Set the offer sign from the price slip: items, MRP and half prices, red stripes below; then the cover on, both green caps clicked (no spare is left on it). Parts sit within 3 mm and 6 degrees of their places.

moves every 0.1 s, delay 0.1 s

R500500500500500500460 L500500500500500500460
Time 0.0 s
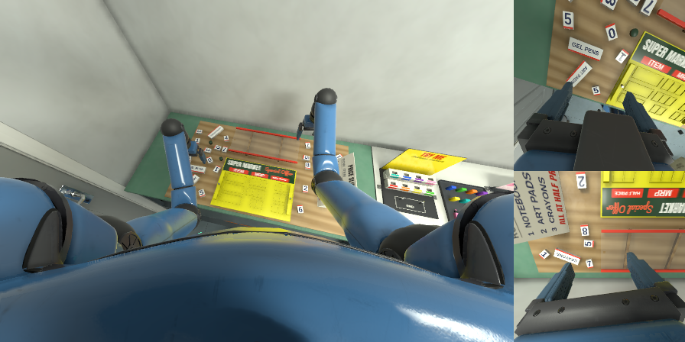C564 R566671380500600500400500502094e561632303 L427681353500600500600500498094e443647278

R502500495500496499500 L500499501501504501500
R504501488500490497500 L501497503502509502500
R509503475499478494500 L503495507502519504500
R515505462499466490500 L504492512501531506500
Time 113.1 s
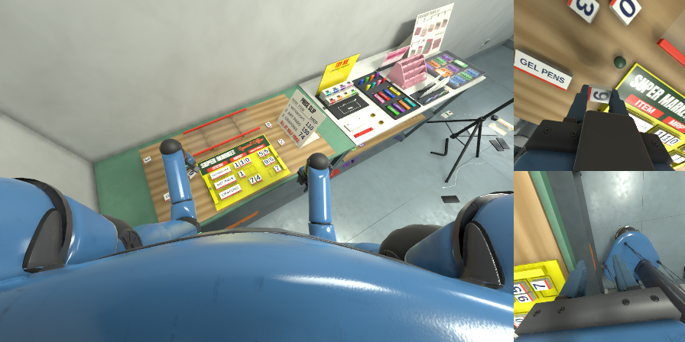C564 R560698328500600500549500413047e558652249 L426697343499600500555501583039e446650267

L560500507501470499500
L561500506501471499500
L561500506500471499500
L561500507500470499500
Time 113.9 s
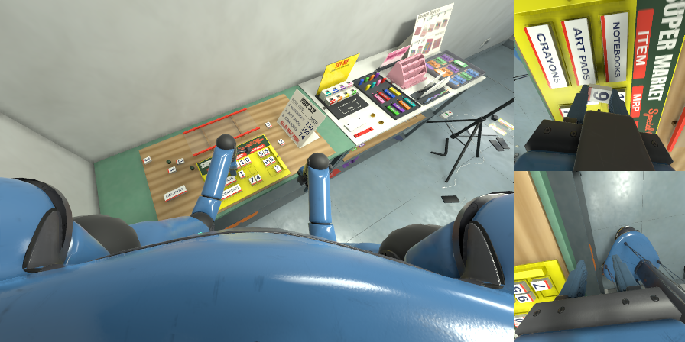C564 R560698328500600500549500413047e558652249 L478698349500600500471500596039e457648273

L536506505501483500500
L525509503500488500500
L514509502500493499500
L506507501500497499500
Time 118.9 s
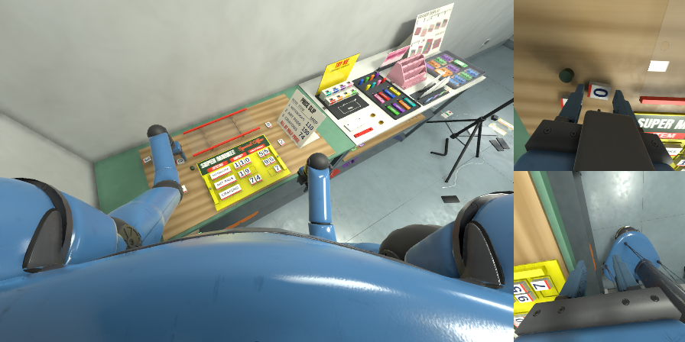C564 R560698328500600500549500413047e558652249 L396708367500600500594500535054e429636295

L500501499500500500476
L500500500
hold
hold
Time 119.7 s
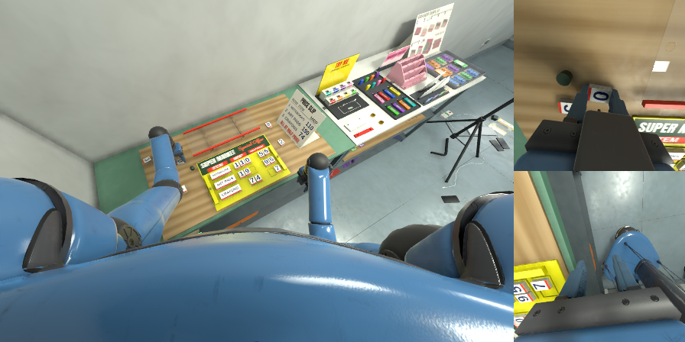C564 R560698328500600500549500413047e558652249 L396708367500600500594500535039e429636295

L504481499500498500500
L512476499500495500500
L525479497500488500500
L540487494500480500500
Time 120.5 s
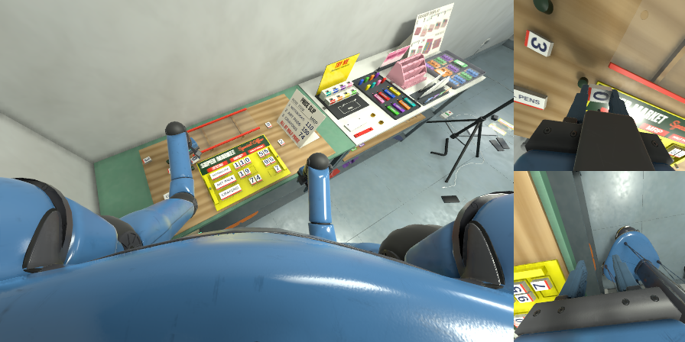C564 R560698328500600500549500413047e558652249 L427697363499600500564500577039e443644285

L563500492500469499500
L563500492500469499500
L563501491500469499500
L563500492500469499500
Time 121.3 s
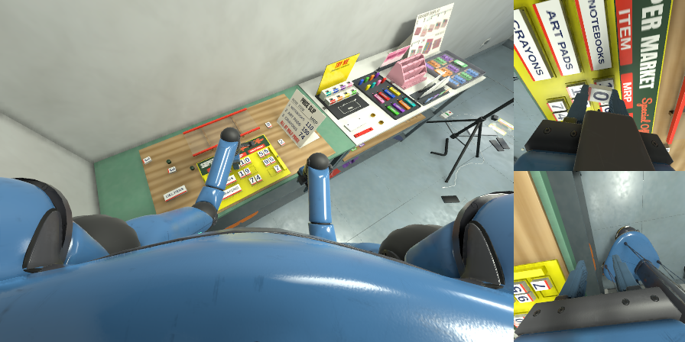C564 R560698328500600500549500413047e558652249 L482698356499600500476499597039e460646280

L542505495500479499500
L531508497500484499500
L519509498500490499500
L510508499500495499500
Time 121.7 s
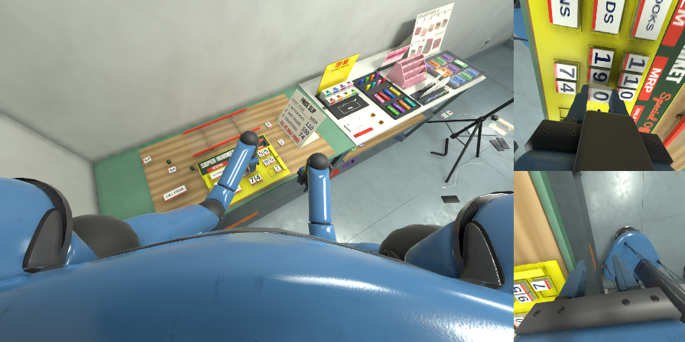C564 R559698328500600500549500413047e558652249 L497701355500600500453500588039e464644282

L504505499
L501502500
hold
hold
hold
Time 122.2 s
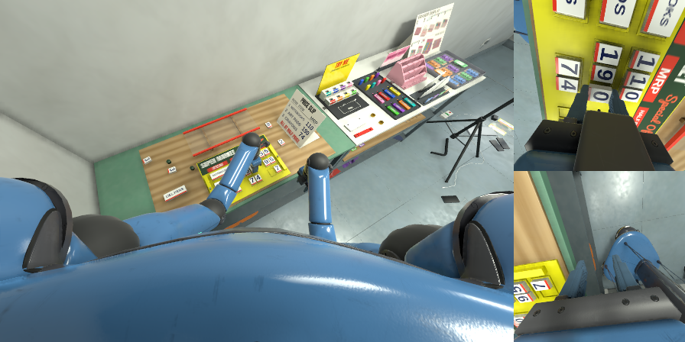C564 R560698328500600500549500413047e558652249 L498702355500600500452500588039e465644282

L499503500
L499507500
L499508500
L500507500
L500505500
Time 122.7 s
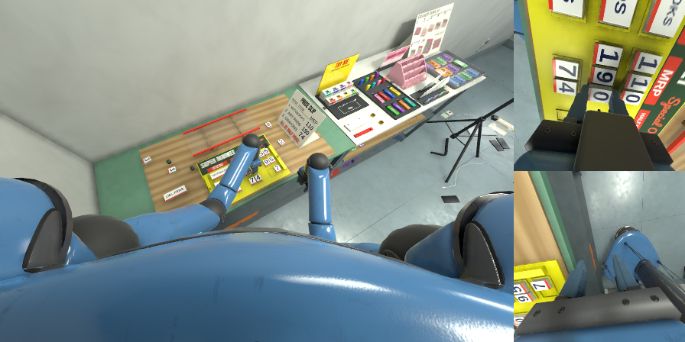C564 R560698328500600500549500413047e558652249 L497705355500600500452500588039e465644282

L500504500
hold
hold
hold
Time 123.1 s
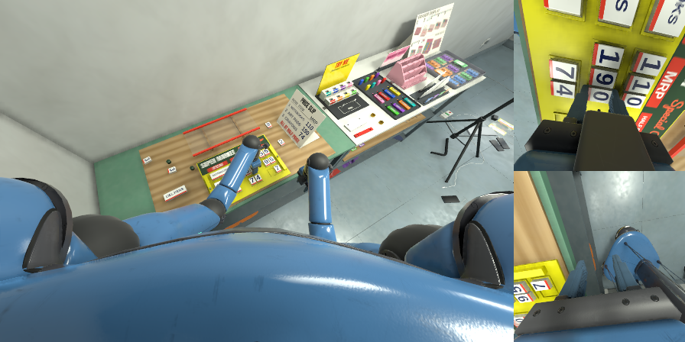C564 R560698328500600500549500413047e558652249 L497707355500600500452500588039e465644282

L500500500500500500510
L500500500500500500508
hold
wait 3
L500497500
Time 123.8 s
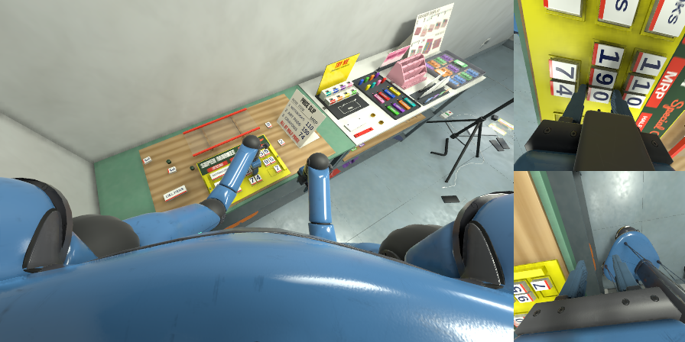C564 R560698328500600500549500413047e558652249 L497707355500600500452500588047e465644282

L500492499
L496487499500502500500
L488484499500505500500
L475485500500511500507
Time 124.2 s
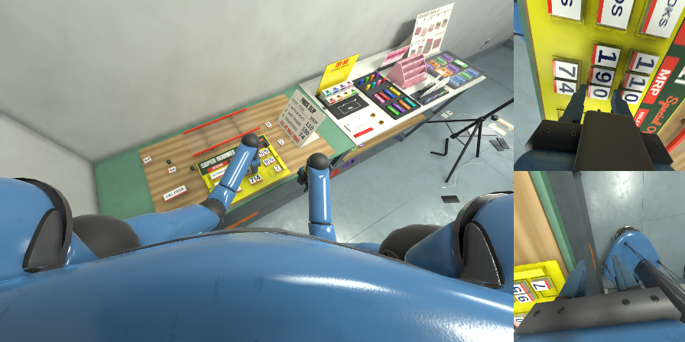C564 R559698328500600500549500413047e558652249 L495702355500600500455500589047e464645281

L459491500500518500500
L446497500500523501500
L439499500500525501500
L437500500500527500500
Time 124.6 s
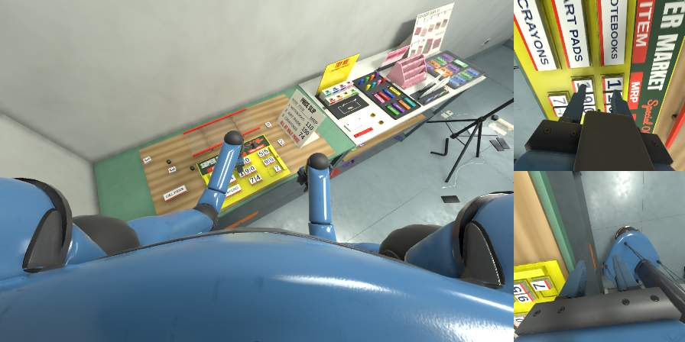C564 R560698328500600500549500413047e558652249 L473699355500600500486500599054e456647277

L437500499500528500500
L437500499500528501500
L436500500500528501500
L436500500500527501500
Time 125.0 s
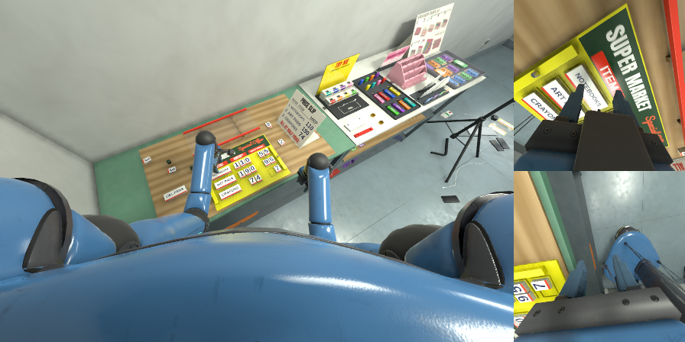C564 R560698328500600500549500413047e558652249 L445699354501600501528499596054e449648275

L436500500500527501500
L436500500500528501500
L436500500500528501500
L437500500500527501500
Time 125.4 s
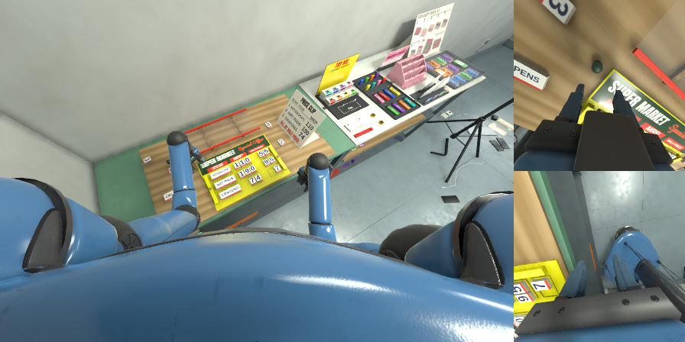C564 R560698328500600500549500413047e558652249 L417699354501600501565499576054e441647278

L440499500500526501500
L447499500500523501500
L457499500500519501500
L469499501500514501500
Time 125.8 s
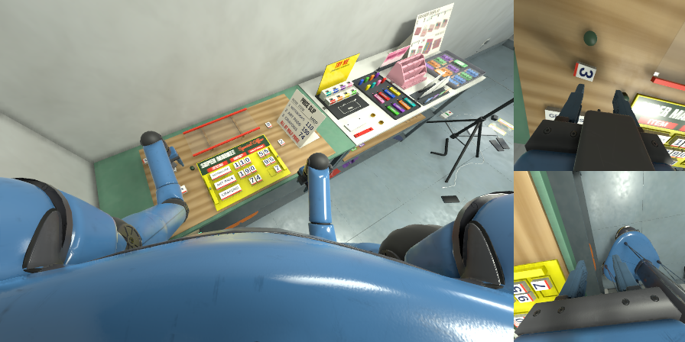C564 R560698328500600500549500413047e558652249 L394699353501600500587499549054e431643283

L480499501500508501500
L489499500500504501500
hold
L500500500500500500500
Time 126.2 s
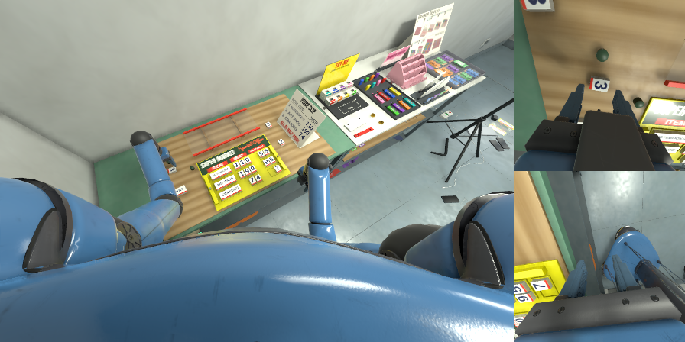C564 R560698328500600500549500413047e558652249 L388699354500600500591500541054e429642285

hold
hold
L500510500
L501520500
L501522500
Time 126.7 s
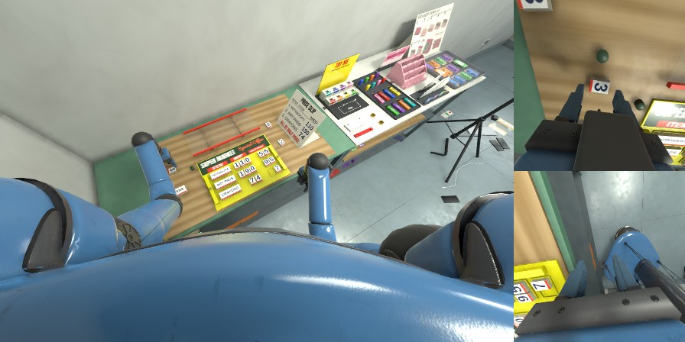C564 R560698328500600500549500413047e558652249 L388704354500600500591500542054e429642285

L500517500
L500509500
L500503500500500500476
hold
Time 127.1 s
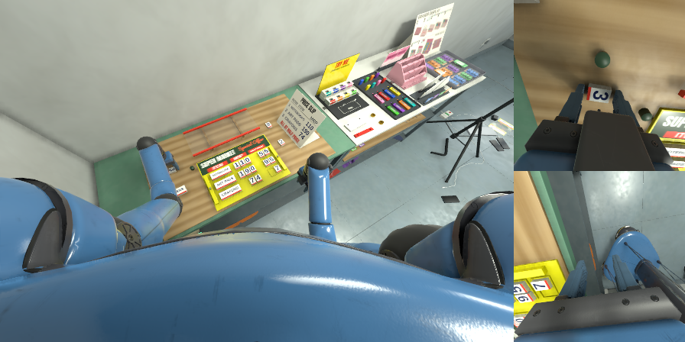C564 R560698328500600500549500413047e558652249 L388708354500600500591500542054e428641285

hold
hold
hold
hold
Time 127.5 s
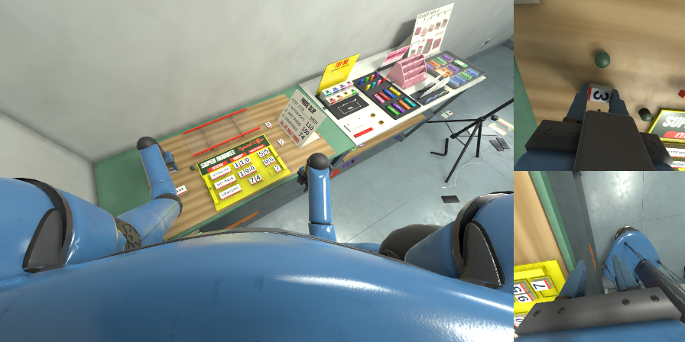C564 R560698328500600500549500413047e558652249 L388708354500600500591500542039e428641285

L500499499
L500493499
L501485500
L508479500500497500500
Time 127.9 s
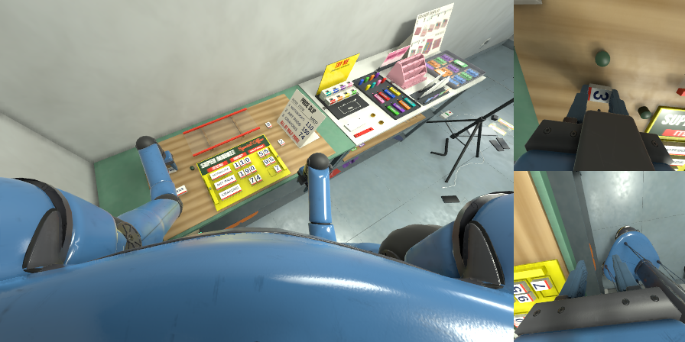C564 R560698328500600500549500413047e558652249 L388706354500600500591500542039e429641285

L519477499500494500500
L535482499500489500500
L549490499500483500500
L560496499499479500500
